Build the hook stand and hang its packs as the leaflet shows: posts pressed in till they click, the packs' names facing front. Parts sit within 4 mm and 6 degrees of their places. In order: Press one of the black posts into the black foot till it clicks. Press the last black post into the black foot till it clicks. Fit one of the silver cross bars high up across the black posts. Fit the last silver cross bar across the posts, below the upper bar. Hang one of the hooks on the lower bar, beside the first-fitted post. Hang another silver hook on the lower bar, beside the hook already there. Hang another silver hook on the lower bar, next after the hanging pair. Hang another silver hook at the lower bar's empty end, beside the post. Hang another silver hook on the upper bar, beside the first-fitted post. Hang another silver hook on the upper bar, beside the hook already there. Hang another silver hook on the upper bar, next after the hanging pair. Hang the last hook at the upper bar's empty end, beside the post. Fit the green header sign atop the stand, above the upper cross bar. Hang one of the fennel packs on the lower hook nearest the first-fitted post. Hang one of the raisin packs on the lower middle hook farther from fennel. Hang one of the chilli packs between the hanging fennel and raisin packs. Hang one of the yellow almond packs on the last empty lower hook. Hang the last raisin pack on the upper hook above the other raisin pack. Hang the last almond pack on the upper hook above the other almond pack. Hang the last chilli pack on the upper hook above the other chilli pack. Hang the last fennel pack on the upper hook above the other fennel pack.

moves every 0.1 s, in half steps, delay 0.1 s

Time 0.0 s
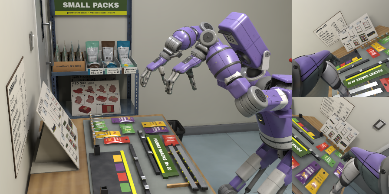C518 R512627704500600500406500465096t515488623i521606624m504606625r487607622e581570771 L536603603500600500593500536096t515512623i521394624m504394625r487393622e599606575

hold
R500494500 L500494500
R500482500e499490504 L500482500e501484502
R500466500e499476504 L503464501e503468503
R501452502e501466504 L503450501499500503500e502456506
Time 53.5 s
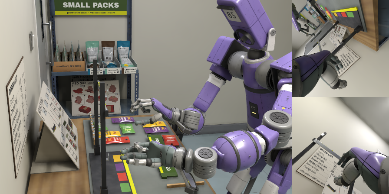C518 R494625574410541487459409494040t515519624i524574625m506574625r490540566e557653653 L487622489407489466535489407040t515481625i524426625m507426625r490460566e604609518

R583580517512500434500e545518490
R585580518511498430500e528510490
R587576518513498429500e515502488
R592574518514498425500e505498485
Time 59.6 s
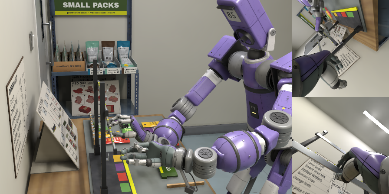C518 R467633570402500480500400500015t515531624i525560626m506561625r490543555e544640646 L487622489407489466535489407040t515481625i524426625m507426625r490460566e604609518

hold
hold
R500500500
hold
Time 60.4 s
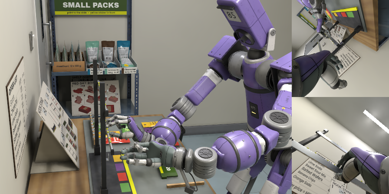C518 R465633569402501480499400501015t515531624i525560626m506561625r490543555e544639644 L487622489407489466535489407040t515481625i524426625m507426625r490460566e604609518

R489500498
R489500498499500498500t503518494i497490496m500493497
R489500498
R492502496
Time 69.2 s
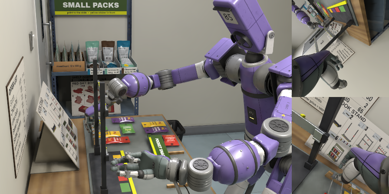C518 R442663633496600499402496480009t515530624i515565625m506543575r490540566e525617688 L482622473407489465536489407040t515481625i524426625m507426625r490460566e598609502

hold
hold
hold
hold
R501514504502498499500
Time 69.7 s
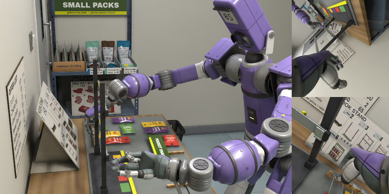C518 R442663632496600499402495481011t515528624i515565625m506544575r490540566e525617688 L482622473407489465536489407040t515481625i524426625m507426625r490460566e598609502

R502528506
R503532503502500499500
R502524499
R500514500
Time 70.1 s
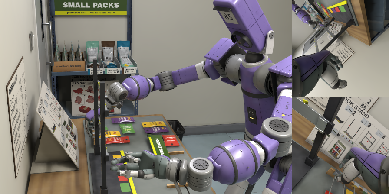C518 R443668633496600500402496480012t515528624i515565625m506544575r490540566e525619688 L482622473407489465536489407040t515481625i524426625m507426625r490460566e598609502

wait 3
R500500500
Rt499503500i500499500
Rt499505500i500497500
hold
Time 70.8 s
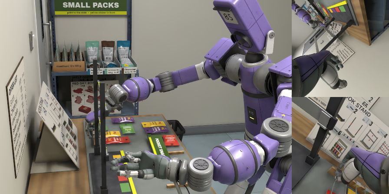C518 R443669633496600500402496480011t515528624i515565625m506544575r490540566e526620688 L482622473407489465536489407040t515481625i524426625m507426625r490460566e598609502

Rt500504500i500497500
Rt500504500i500497500
Ri500497500
Rt500504500i500497500
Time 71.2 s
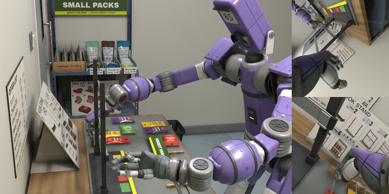C518 R443669633496600500402496480004t515534624i515562625m506543575r490540566e526620688 L482622473407489465536489407040t515481625i524426625m507426625r490460566e598609502

Rt500504500i500496500
Rt500499500
Rt500502500i500499500
Rt501506498i501495498m500500498r500500499
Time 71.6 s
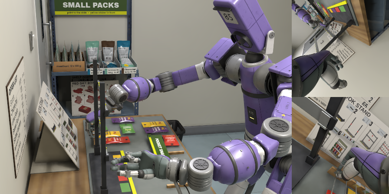C518 R443669633496600500402496480001t515536625i516559626m506543575r490540566e526620688 L482622473407489465536489407040t515481625i524426625m507426625r490460566e598609502

Rt501511496i501492497m500500497r500500497
Rt501512496i501490497m500500497
Rm500500497r500500497
Ri502490497m500500497r500500497
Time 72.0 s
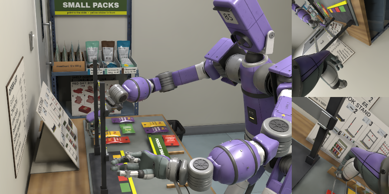C518 R443669633496600500402496480000t515537624i516558625m506544572r490540564e526620688 L482622473407489465536489407040t515481625i524426625m507426625r490460566e598609502

Ri502490496m500500497
Rm500500497r500500497
hold
Rm500500497r500501497
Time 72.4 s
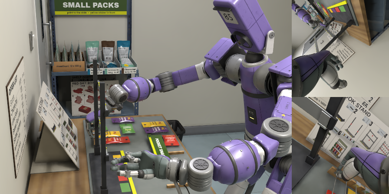C518 R443669633496600500402496480000t515537624i516558625m506544568r490540560e526620688 L482622473407489465536489407040t515481625i524426625m507426625r490460566e598609502

hold
Rm500500497r500501498
hold
Rm500501498r500501499
hold
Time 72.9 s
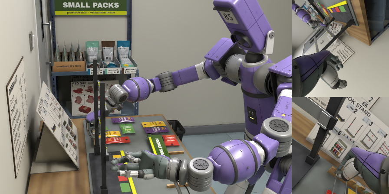C518 R443669633496600500402496480000t515537624i516558625m507544564r490542557e526620688 L482622473407489465536489407040t515481625i524426625m507426625r490460566e598609502

R500498500
R500480500
R504456501
R519440493496500506500e503476527
R537438485491502512500
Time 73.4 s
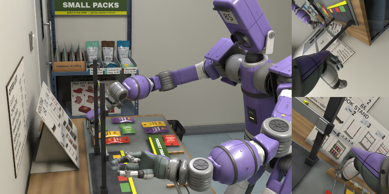C518 R443665633496600500402496480000t515537624i516558625m507545564r490542557e525618689 L482622473407489465536489407040t515481625i524426625m507426625r490460566e598609502

R561440470486502520500
R583448453482502528500
R590452436481502530500
R586456425484502527500t502511497m500500499r500501499
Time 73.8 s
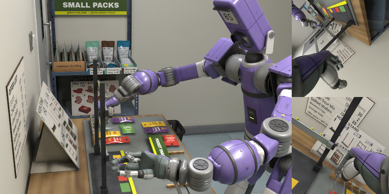C518 R454653626481598491404480482000t515537624i516558625m507545564r490542557e530616698 L482622473407489465536489407040t515481625i524426625m507426625r490460566e598609503

R575456414487502522500
R568460405492502518500e484536444
R560462400495502515500e475534420
R552462396498502511500e472532404
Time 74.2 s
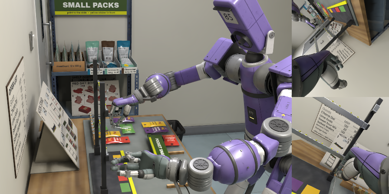C518 R470643609465592483408462487000t515537624i516558625m507545563r490543556e530622693 L482622473407489465536489407040t515481625i524426625m507426625r490460566e598609503

R546466392501500508500e473528389
R539468390503500508500e475518382
R535470385504500505500e479508371
R530472387505500502500e486496371
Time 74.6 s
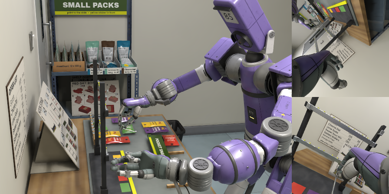C518 R479636586458589483411456487000t515537624i516558625m507545563r490543556e524628670 L482622473407489465536489407040t515481625i524426625m507426625r490460566e598609503

R524472383509498501500e492484371
R521474382511498500500e501474372
R512476379510500499500e510464373
R497482386509500497500e516460384
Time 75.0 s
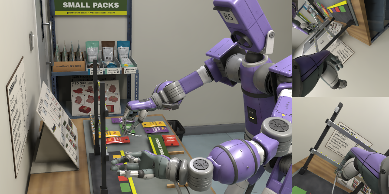C518 R484630562457590488412456484000t515537624i516558625m507545563r490543556e522625643 L482622473407489465536489407040t515481625i524426625m507426625r490460566e598609503

R465494408e514462414
R433506437504498499500e508468446
R424512466e503476471
R439514484e502486487
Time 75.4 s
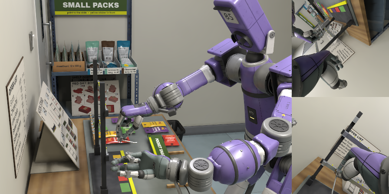C518 R478628542459591493411458482000t515537624i516558625m507545563r490543556e524616623 L482622472407489465536489407040t515481625i524426625m507426625r490460566e598609503

R462508495e499494498
hold
hold
hold
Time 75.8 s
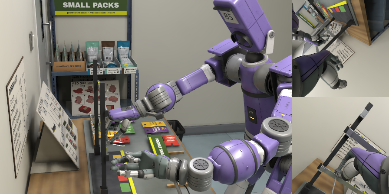C518 R469630540459591493411458482000t515537624i516558625m507545563r490543556e525614621 L482622473407489465536489407040t515481625i524426625m507426625r490460566e598609503

Rt503511496i501491497
hold
hold
R500502500
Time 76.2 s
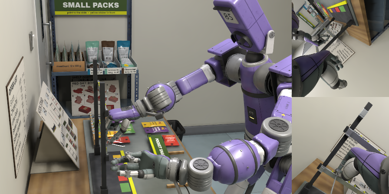C518 R469630540459591493411458482000t516537624i516558625m507545563r490543556e524614621 L482622473407489465536489407040t515481625i524426625m507426625r490460566e598609503

R498506501498502501500
R498510501498504501500
R498512501
R499508498t500510497
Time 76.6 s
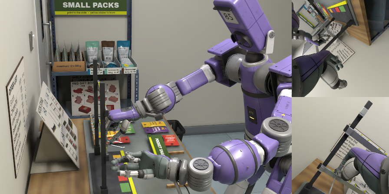C518 R469631540458591492411458483000t517538624i516558625m507545563r490543556e525615621 L482622473407489465536489407040t515481625i524426625m507426625r490460566e598609503

R496504499499500498500
R493500498499500496500
R489498498502502487500
R486498497506500475500
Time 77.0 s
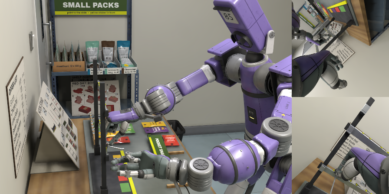C518 R468632540460591492410459484000t516537624i516558625m507545563r490543556e525615621 L482622473407489465536489407040t515481625i524426625m507426625r490460566e598609503

R484500497509500467500
R486502497508500463500e503448467
R489506498507500466500e503446471
R491508499505500473500e503452478
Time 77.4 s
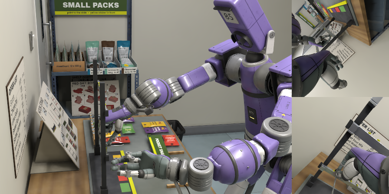C518 R466633540481598497403481483000t515537624i516558625m507545563r490543556e526607615 L482622473407489465536489407040t515481625i524426625m507426625r490460566e598609503

R496510499504500482500e505466483
R498510501501500491500e502482493
R500510500501500496500e501494497
R500510500e499498498
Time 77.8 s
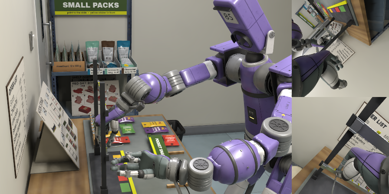C518 R466635540495600500402495482000t515537624i516558625m507545563r490543556e526600611 L482622472407489465536489407040t515481625i524426625m507426625r490460566e598609503

hold
hold
hold
hold
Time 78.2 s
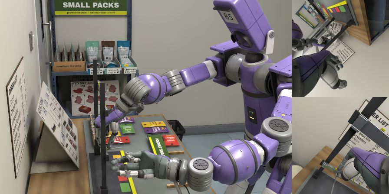C518 R466636540496600500402496483000t515537624i516558625m507545563r490543556e526599611 L482622473407489465536489407040t515481625i524426625m507426625r490460566e598609503

hold
R499500503
R499500504
Re496494506
hold
R498500501
